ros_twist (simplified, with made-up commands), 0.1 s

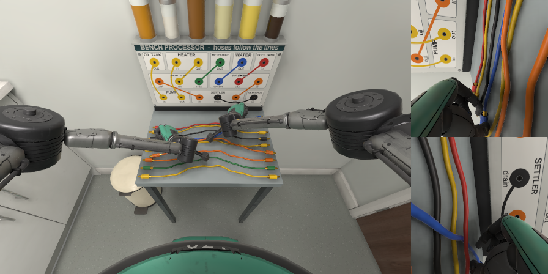R 614 -168 14, 24 -67 -70, 96 25 10, 11, tips 14 28 124, 15 65 125, 7 43 74, -10 40 66, -21 39 60. L 489 182 14, 6 71 -70, -100 -1 -9, 9, tips 14 -29 125, 16 -65 126, 7 -43 70, -10 -40 64, -21 -39 58. Base. Head 0 50. Camera 102 0 579, 60 0 -80, 0 -100 0

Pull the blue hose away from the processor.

right_twist: {linear: {x: 0.000, y: 0.000, z: 0.000}, angular: {x: 0.00, y: 0.00, z: 0.00}}
right_gripper: {position: 0.014}
right_thumb: {thumb_x: 0.015, thumb_y: 0.009, thumb_z: 0.002}
right_index: {index_x: 0.000, index_y: 0.000, index_z: 0.000}
right_middle: {middle_x: 0.000, middle_y: 0.000, middle_z: 0.000}
right_ring: {ring_x: 0.000, ring_y: 0.000, ring_z: 0.000}
right_little: {little_x: 0.000, little_y: 0.000, little_z: 0.000}
left_twist: {linear: {x: 0.000, y: 0.000, z: 0.000}, angular: {x: 0.00, y: 0.00, z: 0.00}}
left_gripper: {position: 0.010}
left_thumb: {thumb_x: 0.012, thumb_y: 0.010, thumb_z: 0.000}
left_index: {index_x: 0.000, index_y: 0.000, index_z: 0.000}
left_middle: {middle_x: -0.005, middle_y: -0.001, middle_z: 0.009}
left_ring: {ring_x: 0.000, ring_y: 0.000, ring_z: 0.000}
left_little: {little_x: -0.005, little_y: 0.002, little_z: 0.009}
cmd_vel: {linear: {x: 0.000, y: 0.000}, angular: {z: 0.00}}
head: {pan: 0.00, tilt: 0.00}
